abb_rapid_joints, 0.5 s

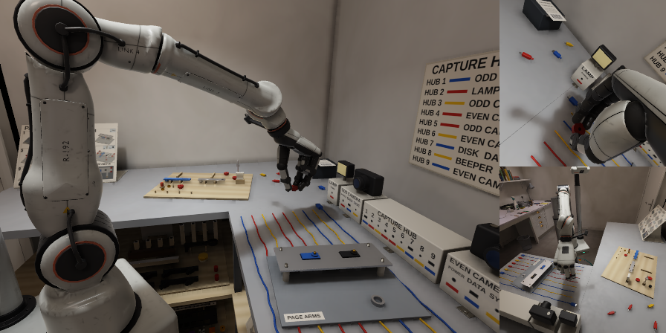R joints 12 -1 110 -19 40 4, 617 -116 114, -1 1 -100, 94 -35 -1, 15, tips 21 47 176, 34 84 178, 9 84 178, -14 61 80, -31 59 73. Torso joints 333. Base. Camera -17 -500 380, 71 65 -27, 67 -74 0
MoveAbsJ [12.1,-0.5,110.1,-18.8,40.1,3.6], vmax, fine, tool0;
g_MoveTo 15.5;
Set_thumb [21.5,47.2,176.1];
Set_index [33.6,83.5,178.1];
Set_middle [9.2,84.4,177.6];
Set_ring [-14.2,61.4,79.6];
Set_little [-31.0,59.2,72.6];
Set_torso [332.8];
Set_base [0.0,0.0,0.0];

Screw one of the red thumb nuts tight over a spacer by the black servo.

MoveAbsJ [27.7,-1.7,111.3,-5.9,39.5,-17.4], vmax, fine, tool0;
g_MoveTo 1.0;
Set_thumb [22.4,57.5,173.2];
Set_index [32.5,78.4,176.6];
Set_middle [9.0,79.4,175.6];
Set_ring [-14.4,61.9,79.3];
Set_little [-30.4,59.0,73.2];
